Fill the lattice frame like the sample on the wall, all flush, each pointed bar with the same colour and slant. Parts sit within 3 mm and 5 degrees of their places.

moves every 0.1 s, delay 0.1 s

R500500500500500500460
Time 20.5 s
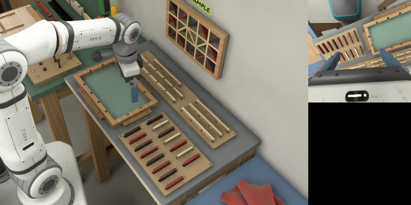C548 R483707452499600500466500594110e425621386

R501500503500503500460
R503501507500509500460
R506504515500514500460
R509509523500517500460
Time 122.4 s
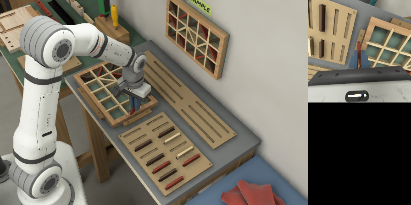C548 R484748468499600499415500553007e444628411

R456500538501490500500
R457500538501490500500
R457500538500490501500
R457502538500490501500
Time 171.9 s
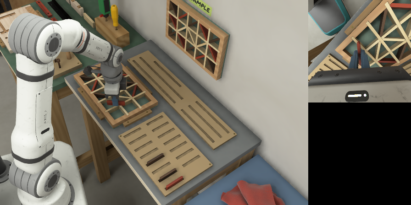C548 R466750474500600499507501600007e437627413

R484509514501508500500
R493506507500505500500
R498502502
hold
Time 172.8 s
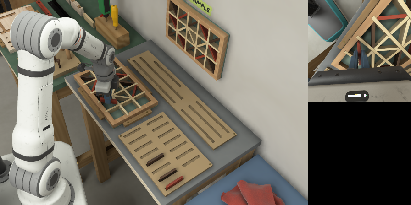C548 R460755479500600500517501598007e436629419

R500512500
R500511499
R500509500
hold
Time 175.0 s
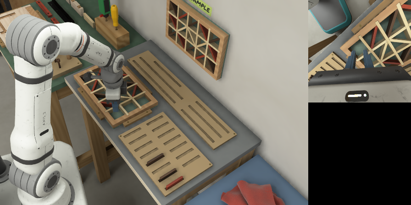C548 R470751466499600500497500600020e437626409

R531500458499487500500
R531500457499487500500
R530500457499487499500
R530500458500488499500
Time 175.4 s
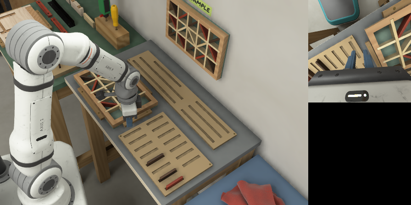C548 R483751449498600500478499598020e440625401

R531501458499488499500
R531502457499487500500
R529504460499487500500
R526506465500487500500
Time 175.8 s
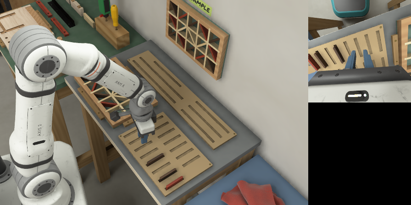C548 R497751429499600500459499591020e445625395

R521508473499488499500
R515509481499489499500
R508507489499492499500
R503504495
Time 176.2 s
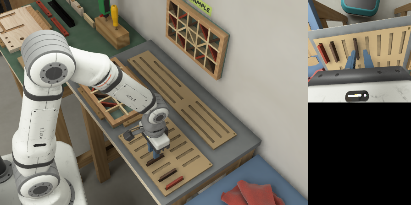C548 R505754419499600500444499583020e450626394

hold
R500500500500500500500
hold
hold
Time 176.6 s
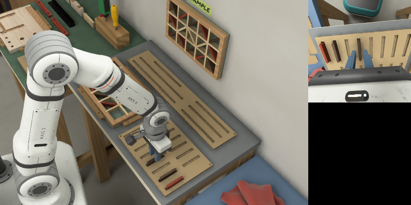C548 R505755418499600500443500582020e450626394

R500507500
R500514500
R500514500
R500508500
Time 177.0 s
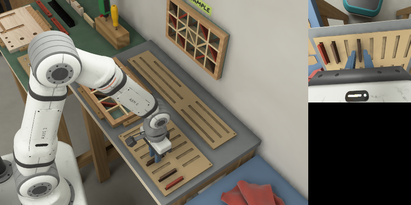C548 R505759418499600500443500582020e453627395

hold
hold
R500500500500500500480
hold
hold
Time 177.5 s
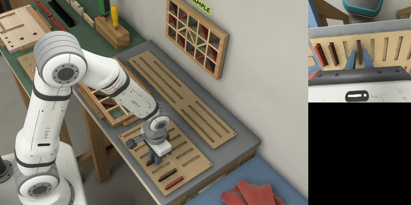C548 R505760418499600500443500582020e454628396

hold
hold
hold
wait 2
R500493500
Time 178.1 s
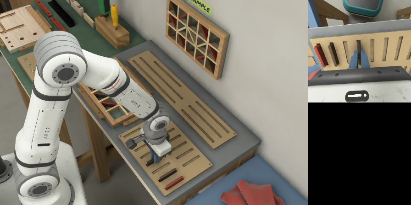C548 R505760418499600500443500582007e454628396

R500485501500501500500
R499478506500504500500
R498476513500508500500
R496481524500512500500
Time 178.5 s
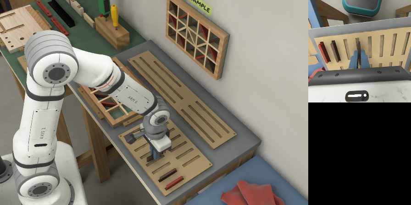C548 R505752421499600500448500585007e448625394

R493489534500514500500
R492496544500514500500
R491499550501514500500
R490500553501515500500
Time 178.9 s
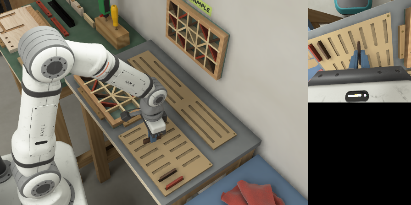C548 R501749438500600499466501594007e447626400

R490500554501515500500
R490500554501515501500
R490501554501514501500
R490502553500514500500
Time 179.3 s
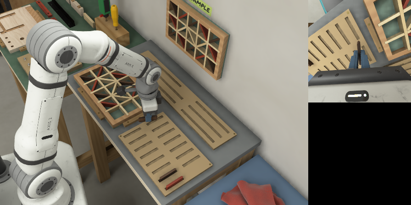C548 R497749457499600500484500599007e448628407

R491503552500515500500
R492505547501515500500
R493507540501514500500
R494508529501513500500
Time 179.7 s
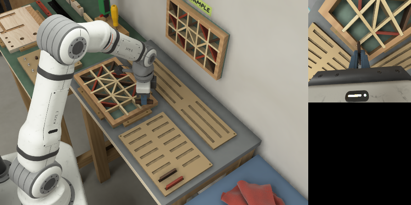C548 R493751478499600499505501600007e450633419

R496507519501511500500
R498504509
R500501503500502500500
R500500500
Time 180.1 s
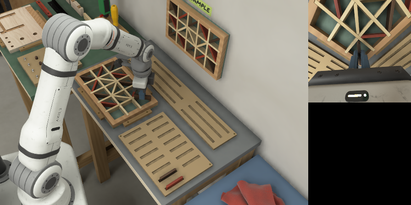C548 R492753485499600500517500598007e452636425

hold
hold
hold
R500504500
R500508500
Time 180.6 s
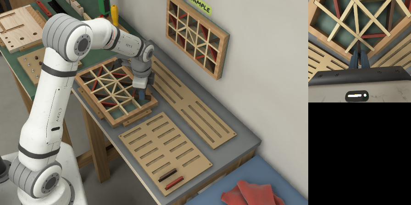C548 R492753485499600500518500598007e452636425

R500511500
R500511500
R500511499
R499509499
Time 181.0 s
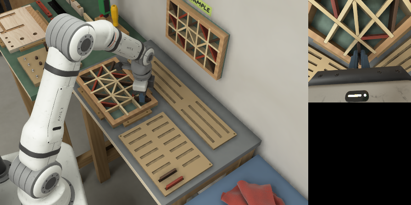C548 R492758485499600500517500598007e453638427

R500505500
hold
hold
R500501500500500500513
hold
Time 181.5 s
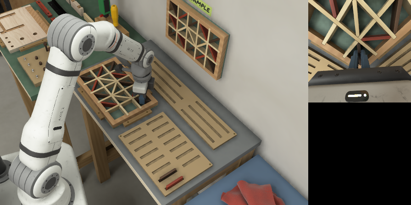C548 R492760485499600500517500598007e454638428

hold
hold
hold
hold
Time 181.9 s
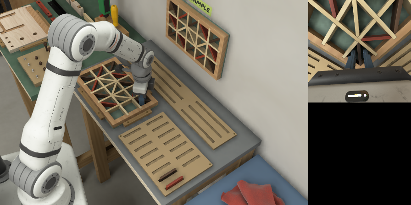C548 R492760485499600500517500598020e454639428

R500495500
R500487500
R501481497500498500500
R503479491500495500500
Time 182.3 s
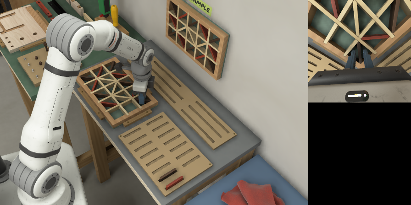C548 R492755484499600500516500599020e452637426

R506482481500492500500
R509488471500490500500
R512494461500489500500
R515498453500489500500
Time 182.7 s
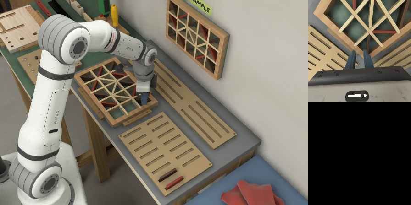C548 R496750473499600500503500600020e451632417

R516499448500489500500
R517500446499488500500
R517500446499488500500
R517500447499489500500
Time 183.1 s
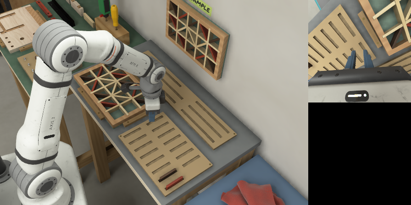C548 R503750451499600500486500599020e451629407

R517499447500489500500
R516500447500488500500
R517500447499488500500
R517500447499489499500
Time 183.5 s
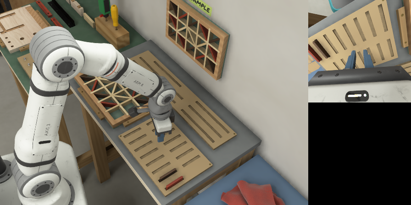C548 R510750429499600501470499595020e452627398

R518501447499489499500
R517502446499488500500
R516504450499488500500
R514507456500489500500
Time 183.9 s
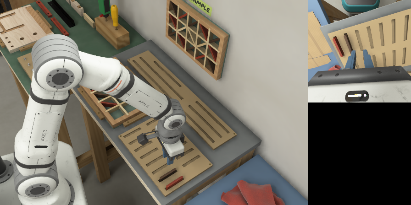C548 R516751410499600500457499590020e453627392

R511509465500489500500
R508510476499490500500
R505508486499493500500
hold
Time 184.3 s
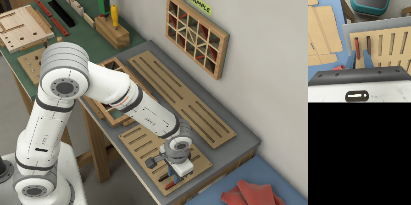C548 R521755397499600500443499582020e459628387

hold
R500500500
hold
R500504500
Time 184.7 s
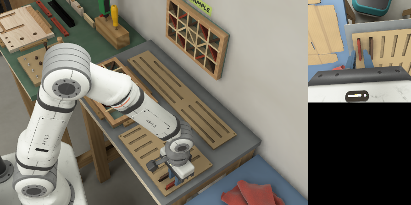C548 R521755396499600500443499582020e459629387

R500511500
R499514500
R500511500
R500505500
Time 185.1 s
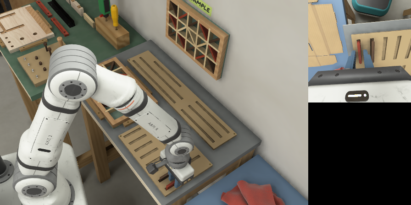C548 R521759396499600500443499582020e462630387

R500502500500500499500
R500500500
hold
R500499500500500500480
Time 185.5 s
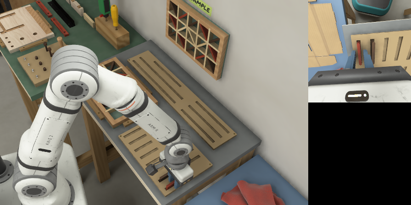C548 R521760396499600500443500582020e462630387

hold
hold
R500500500
hold
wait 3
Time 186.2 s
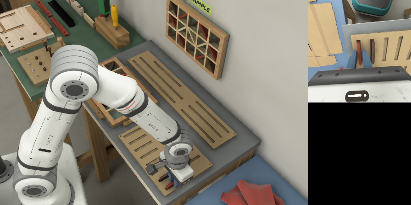C548 R521760396499600500443500582011e462630387

hold
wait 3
R500493500
R499485501
R497477505500497500500
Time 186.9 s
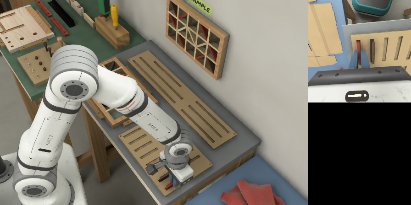C548 R521758396499600500443500582007e460629387

R494475512500493500500
R490481522500491500500
R485489531500489500500
R480495539500488501500
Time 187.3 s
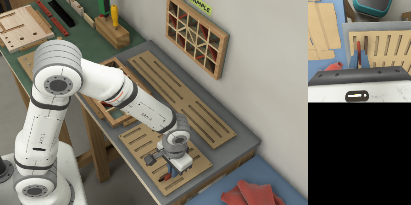C548 R519750401500600500436500577007e454627388

R477498545500488501500
R476500548501489500500
R476500549501489500500
R476500548501488500500
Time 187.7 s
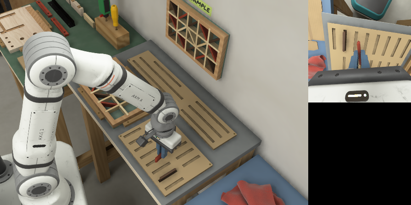C548 R509749419499600499424500566007e449625393

R477500548501488500500
R476500548501489500500
R476500549501489501500
R476500549500488501500
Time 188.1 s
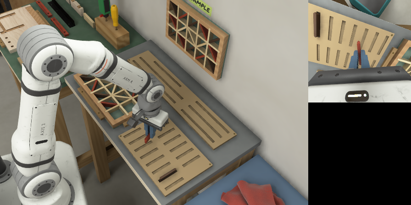C548 R498749441500600500414500550007e445626401

R477500549500488500500
R476502549501489500500
R477503548501489500500
R479506543501488501500
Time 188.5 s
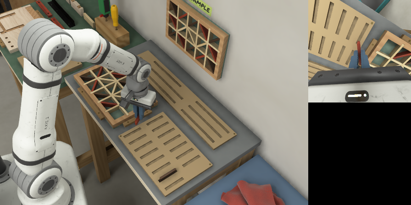C548 R488749461500600499406500535007e444628410

R482508537501488501500
R487510527501490500500
R492509517500492500500
R496506508500495500500
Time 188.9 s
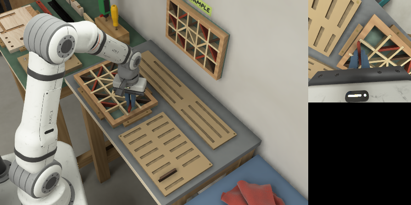C548 R481753475500600500402500520007e445631418

hold
hold
hold
R500503500
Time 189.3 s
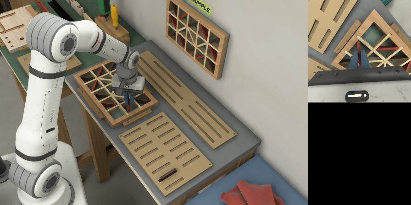C548 R480754476500600500401500517007e445631419

R500507500
R500511500
R500512500
R500511500
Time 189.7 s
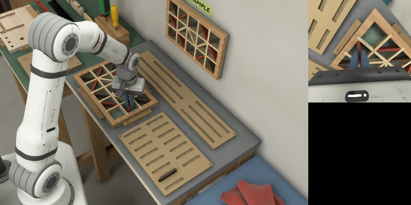C548 R480756476500600500402500517007e446632420

R500509500
hold
R500501500
hold
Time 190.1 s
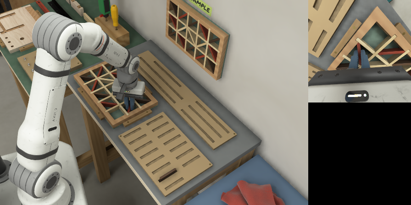C548 R480760476500600500402500517007e447633422

hold
R500501500500500500513
hold
hold
hold
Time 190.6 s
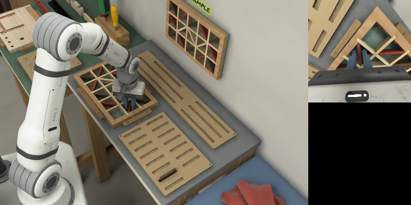C548 R480760476500600499402500517020e447634423

R500495500
R500487500
R501481497500502500500
R504479491500506500500
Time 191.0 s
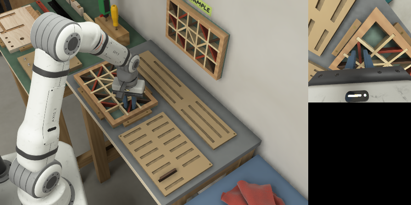C548 R480756476500600500402500518020e446632420

R508483483500509500500
R513489473500512500500
R518494463500513500500
R521498455500513500500
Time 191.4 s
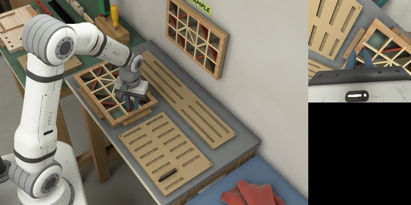C548 R484751468500600500405500531020e444629414

R523499451500513500500
R524500450500513500500
R524500450499513500500
R524500449499513500500
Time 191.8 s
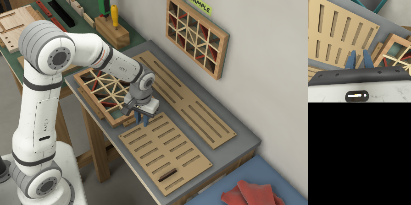C548 R496750445499600501414499551020e446626402

R524500449499512500500
R524500449499512500500
R524501450499513499500
R524502450499513499500
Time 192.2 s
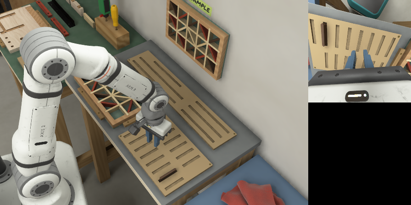C548 R504750427499600500423499563020e447626397

R522504453499513500500
R520506458499513500500
R516508467499512500500
R512509477500510499500
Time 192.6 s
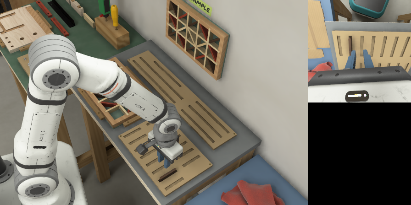C548 R514753407499600500438499578020e453627390

R507508487500507499500
R503504495
R500501499499501500500
hold
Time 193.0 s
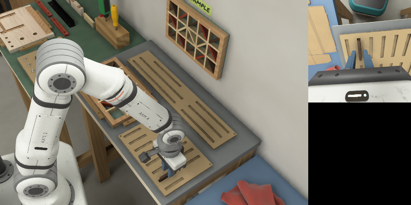C548 R516755404499600500443500582020e455627389

hold
R500507500
R500514500
R500514500
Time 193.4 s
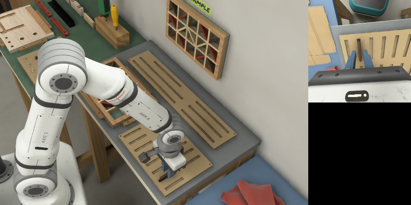C548 R516758404499600500443500582020e458628390

R500508500500499500500
R499503500
hold
hold
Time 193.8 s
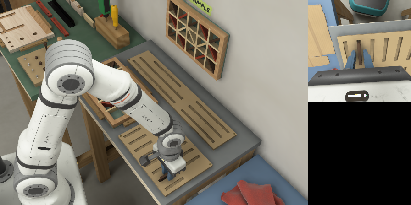C548 R516760404499600500442500582020e459629390

R500500500500500500480
hold
hold
hold
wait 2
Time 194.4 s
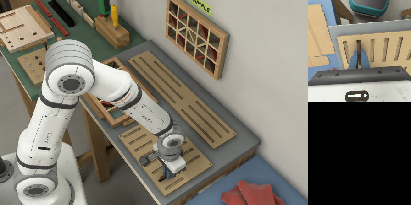C548 R516760404499600500442500582007e460629390

hold
hold
R500492500
R499484501
R496478505500497500500
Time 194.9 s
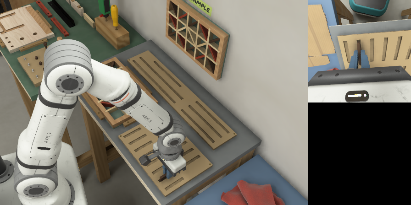C548 R516757404499600500442500582007e457628390

R492476511500493500500
R486481520500489500500
R480489528500488500500
R474496536500487500500
